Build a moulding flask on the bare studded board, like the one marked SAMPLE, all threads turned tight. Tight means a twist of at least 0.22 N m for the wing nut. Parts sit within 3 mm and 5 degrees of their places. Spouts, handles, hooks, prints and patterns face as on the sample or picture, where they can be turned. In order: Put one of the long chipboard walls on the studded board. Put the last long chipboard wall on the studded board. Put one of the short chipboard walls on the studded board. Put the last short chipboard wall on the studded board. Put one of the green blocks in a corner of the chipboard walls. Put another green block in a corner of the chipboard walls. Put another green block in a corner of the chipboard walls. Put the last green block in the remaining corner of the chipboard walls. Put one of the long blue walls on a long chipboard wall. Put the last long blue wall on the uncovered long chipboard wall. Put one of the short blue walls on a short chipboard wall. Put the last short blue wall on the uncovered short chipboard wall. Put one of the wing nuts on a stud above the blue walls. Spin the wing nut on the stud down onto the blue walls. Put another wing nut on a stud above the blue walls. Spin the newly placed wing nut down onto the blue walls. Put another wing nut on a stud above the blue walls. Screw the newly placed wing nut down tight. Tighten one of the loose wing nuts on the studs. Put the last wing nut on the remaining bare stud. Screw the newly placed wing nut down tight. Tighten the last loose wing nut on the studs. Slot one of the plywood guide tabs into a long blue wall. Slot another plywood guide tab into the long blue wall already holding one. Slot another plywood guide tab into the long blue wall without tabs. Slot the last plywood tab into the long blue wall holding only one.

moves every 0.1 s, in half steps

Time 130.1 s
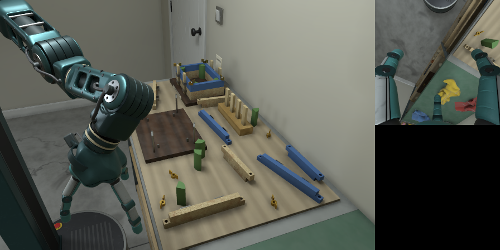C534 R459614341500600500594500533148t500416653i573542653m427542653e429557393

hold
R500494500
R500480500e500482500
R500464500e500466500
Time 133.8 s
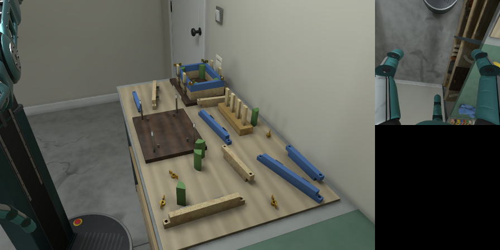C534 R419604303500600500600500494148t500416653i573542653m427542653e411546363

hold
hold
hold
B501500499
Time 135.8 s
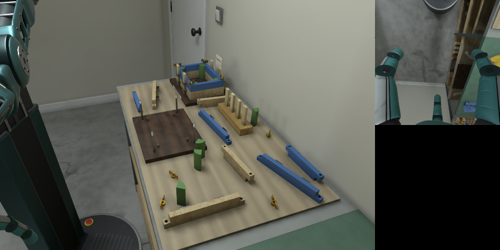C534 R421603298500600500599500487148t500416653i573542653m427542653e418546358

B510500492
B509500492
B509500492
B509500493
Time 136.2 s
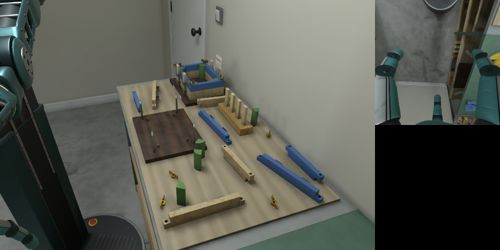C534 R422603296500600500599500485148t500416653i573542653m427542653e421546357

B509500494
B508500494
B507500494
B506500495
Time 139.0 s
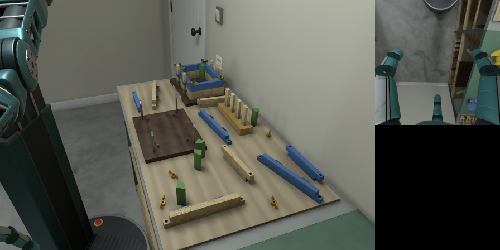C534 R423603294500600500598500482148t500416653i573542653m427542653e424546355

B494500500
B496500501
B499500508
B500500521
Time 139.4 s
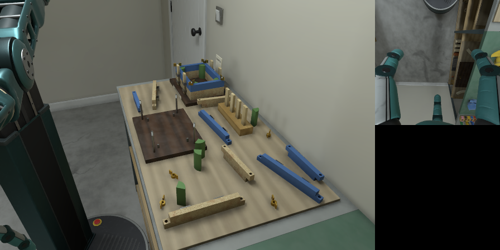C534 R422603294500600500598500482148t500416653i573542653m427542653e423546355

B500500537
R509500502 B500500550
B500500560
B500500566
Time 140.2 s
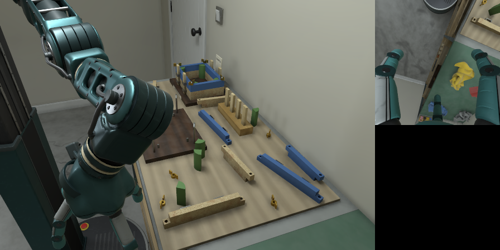C534 R471603318500600500598500518148t500416653i573542653m427542653e449546375

B500500552
R497500500 B500500540
B500500525
R497500497 B500500511
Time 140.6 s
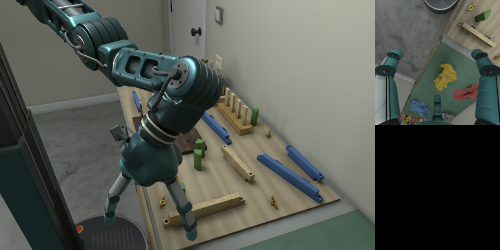C534 R485603331500600500595500530148t500416653i573542653m427542653e457546384

R497500494
hold
hold
hold
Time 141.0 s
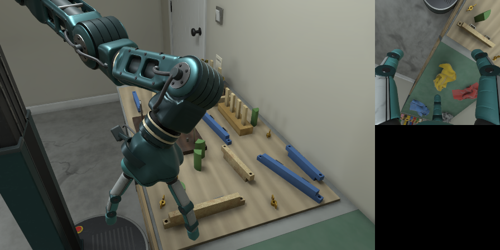C534 R485603330500600500595500531148t500416653i573542653m427542653e457545384

hold
R508478494496496496500t500505500i496498500m504498500
R521456486490494493500t500511500i491495500m509495500
R541444488485494489500t500511500i490494500m510494500
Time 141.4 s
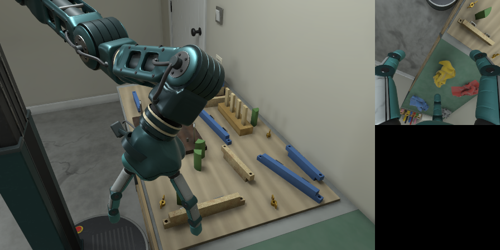C534 R488599329503600496594499533140t500422653i568539653m432539653e457546385

R561438496482494484500t500509500i491495500m509495500
R578442510482496481500t500506500i491495500m509495500
R587452523482500478500t500505500i491495500m509495500
R591462535485502475500t500505500i491495500m509495500
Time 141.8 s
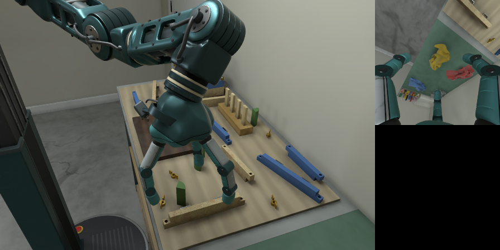C534 R501587329514598485593492536118t500431653i558533653m442533653e463542389

R592470542486504474500t500507500i491495500m509495500
R591476549489506474500t500508500i490495500m509495500
R586482555492508473500t500508500i490494500m510494500
R583484560493508472500t500508500i490494500m510494500
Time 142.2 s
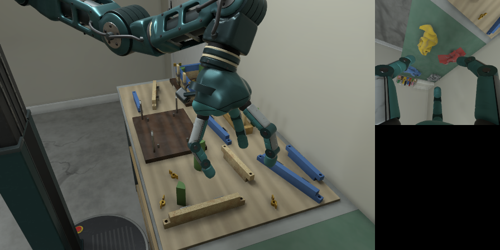C534 R525581340534590474591475533092t500441653i545526653m455526653e469543397

R582486565496508472500t500508500i490494500m510494500
R579488570498510473500t500508500i489494500m510494500
R575490575499510472500t500509500i489494500m511494500
R568492579502510472500t500512500i495497500m506497500
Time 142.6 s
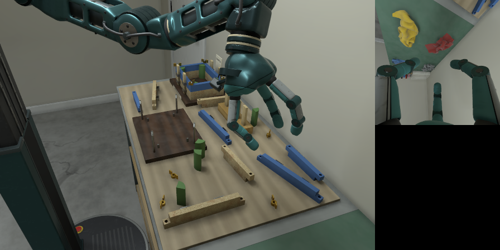C534 R543577355550580468586457528066t500452653i532519653m467519653e474546407

R563494582503512473500t500512500i495497500m505497500
R560496588505514474500t500513500m503498500
R556496593507514474500t500504499i492496498m507496498
R550498593510514474500t500512496i482490493m518490493
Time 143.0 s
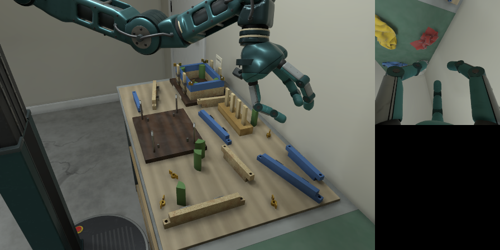C534 R555576371560571465579442519049t500465653i528516653m472516653e477550418

R546500594510514474500t500504499i497498499m503498499
R544500597512514473500t500501501i506503502m495503502
R539500599514514473500
R532500601516514474500
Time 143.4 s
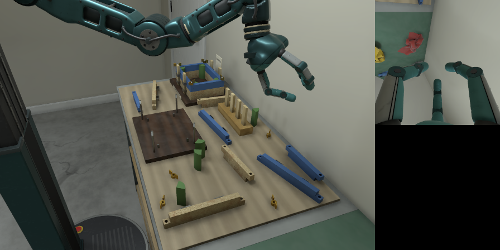C534 R567576395571560463565424503042t500469652i525514652m475514652e479555429

R528502602516516474500
R524504604519516474500
R517508605522516476500
R509510606523516478500
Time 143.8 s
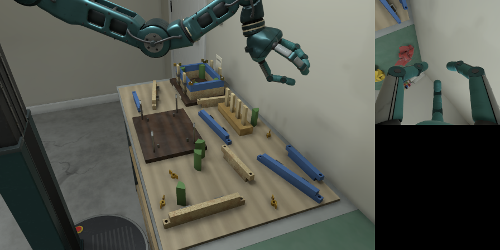C534 R573576418577551461549414484045t500469652i527516653m473515653e478561441

R504512605525516479500
R499514605528516482500
R491516604528518485500
R484520603529518486500
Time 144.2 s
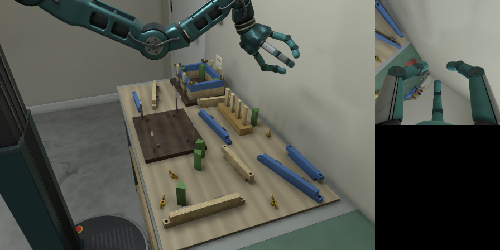C534 R573580442578548460533414462045t500469652i527516653m473515653e475566452

R482522603531516487500
R476526600531516490500
R471526599531516493500
R466528596532516494500
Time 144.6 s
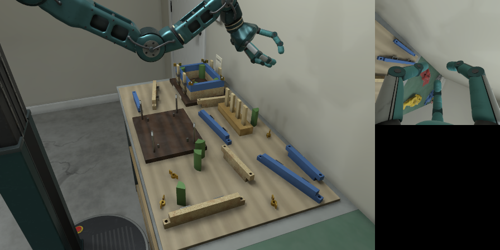C534 R568585464577551462520423439045t500469652i527516653m473515653e469572462

R463532594532514497500
R460532591531514499500
R457532588533514500500
R453534587533514503500
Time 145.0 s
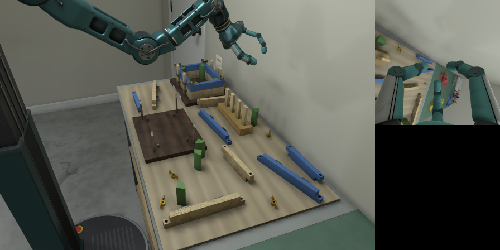C534 R559592485574558466511440420045t500469652i527516653m473515653e463577469

R450534584531514504500
R447536584531514504500
R444536582531512507500
R441536579530512509500
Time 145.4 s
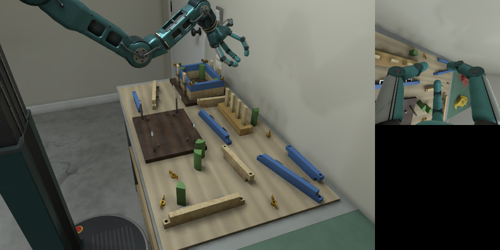C534 R547601504568569474504462408045t500469652i527516653m473515653e456582475

R441534576529512510500
R438536576530512512500
R437536575530512512500
R434536572529510513500
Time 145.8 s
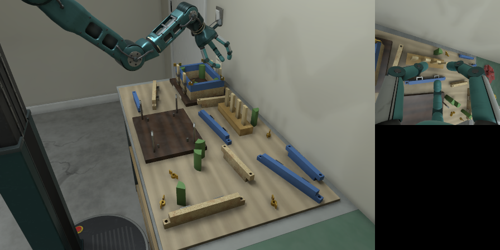C534 R535608519561577483497481402045t500469653i527516653m473515653e448587478

R432536571529510516500
R432536568528510517500
R429536565526508516500
R426536565528508517500
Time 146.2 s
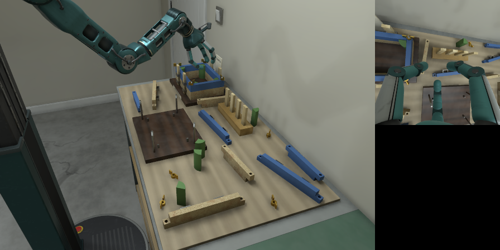C534 R520616535551586496491501400045t500469653i527516653m473515653e441591480

R425536564526508519500
R423534560525508520500
R422534558525508523500
R420536554525508523500
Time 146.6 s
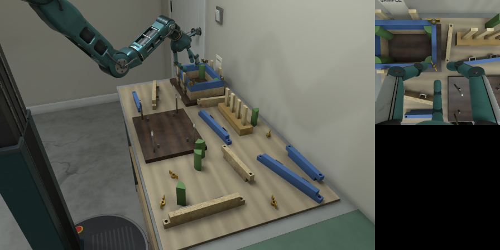C534 R501625552536592513481521404045t500469653i527516653m473515653e434594481

R419538553524508522500
R417538551522506523500
R419540550524506525500
R418542547522506526500
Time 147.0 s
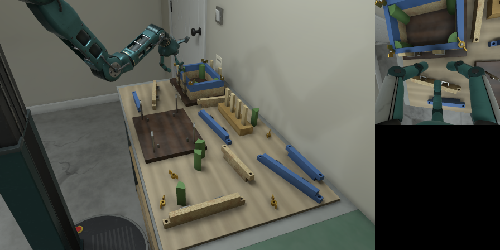C534 R484632563523594526473532409045t500469653i527516653m473515653e426598480

R418546542521506527500
R420550540521506525500
R424560536519504523500
R436566528516504521500
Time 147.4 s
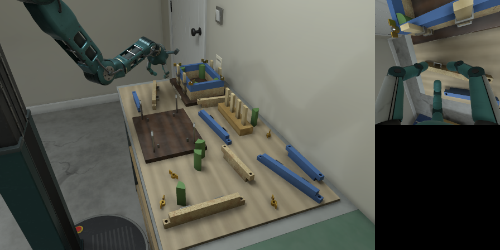C534 R464645574504591542461540417045t500469653i527516653m473515653e420600478

R453568519511504515500
R475556510506502508500
R490542505503500506500
R499522501
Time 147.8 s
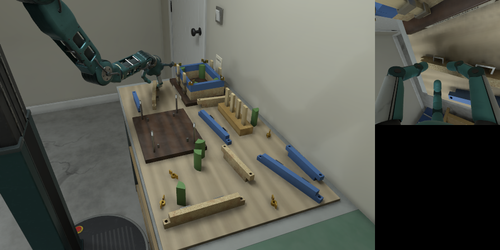C534 R457657577497588547456541420045t500469653i527516653m473515653e419601479

R500506500
hold
hold
hold
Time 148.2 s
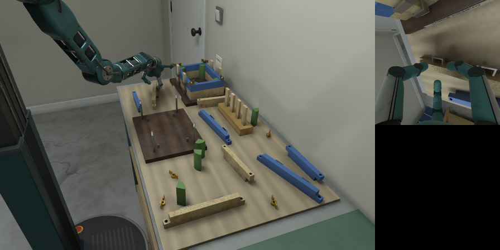C534 R457658577497588547456541420045t500469653i527516653m473515653e419600479

R505500491
R511502485500500497500
R508506488
R503510497
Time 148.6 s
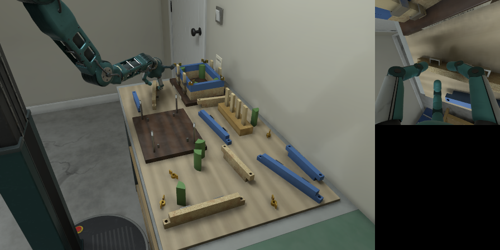C534 R458659575498588547456541420045t500469653i527516653m473515653e419601478

R500520500
R501526501
R501526501
R500524500
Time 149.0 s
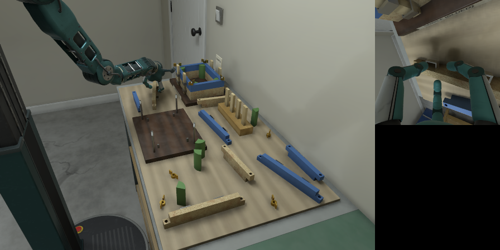C534 R458664575498588547456541420045t500469653i527516653m473515653e420600479

R499520499
R501514499
hold
hold
